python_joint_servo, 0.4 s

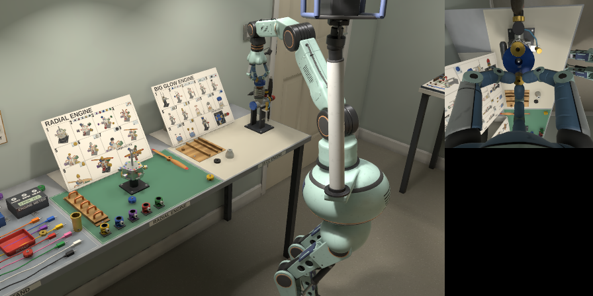R joints 39 34 64 2 73 -169, 462 -386 1071, -1 -7 -100, -64 77 -5, 14, tips 0 -15 132, 14 7 132, -12 8 132. Torso joints 268. Base. Camera -341 1642 1871, 38 -79 -48, -90 -44 2
arm.servo_j([0.679, 0.591, 1.122, 0.034, 1.280, -2.946])
arm.gripper.move(0.014)
arm.move_thumb(0.000, -0.015, 0.132)
arm.move_index(0.014, 0.007, 0.132)
arm.move_middle(-0.012, 0.008, 0.132)
torso.move(0.268)
base.move(0.000, 0.000, 0.000)

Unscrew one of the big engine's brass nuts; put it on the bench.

arm.servo_j([0.678, 0.592, 1.123, 0.022, 1.277, -2.931])
arm.gripper.move(0.000)
arm.move_thumb(0.000, -0.003, 0.122)
arm.move_index(-0.003, -0.003, 0.118)
arm.move_middle(0.005, -0.001, 0.116)
